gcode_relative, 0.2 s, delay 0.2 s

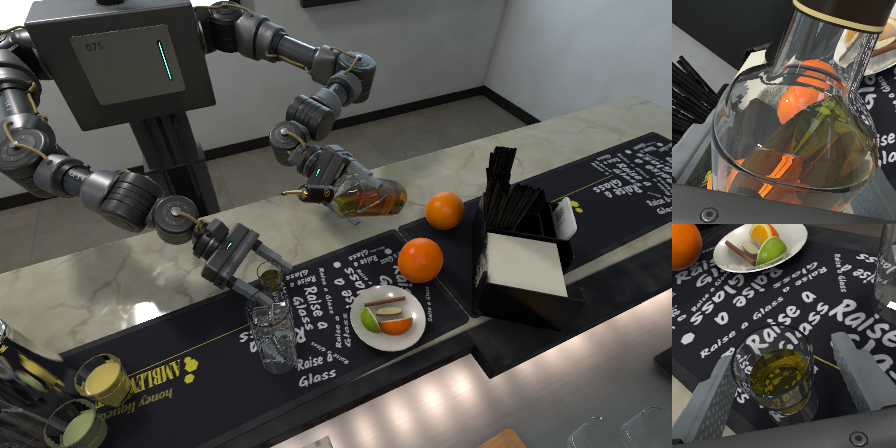R 780 150 41, 61 63 -47, 72 -69 0, 70. L 720 358 115, 87 43 -22, 4 -52 -85, 78. Camera 1204 88 614, -64 28 -71, 40 92 -1

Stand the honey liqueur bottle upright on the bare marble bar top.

T1 G91 G1 X-10.9 Y-12.0 Z17.1
T2 G91 G1 X-17.3 Y20.1 Z9.5 A-5.0 B-1.8 C0.0 S68.1
